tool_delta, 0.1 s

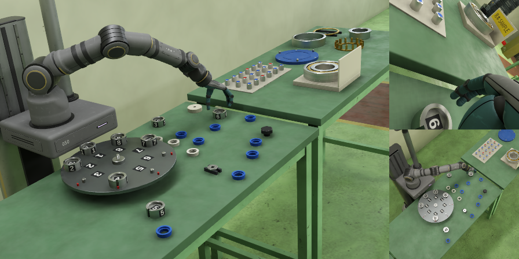R 24 733 1846, 0 100 0, 96 1 28, 67, tips 13 -1 105, 20 79 106, 5 79 106. Base. Camera 783, -4 41 91, 100 9 0

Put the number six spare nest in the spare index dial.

R501501510500500500498t500502500i500498500m500498500 B500500500
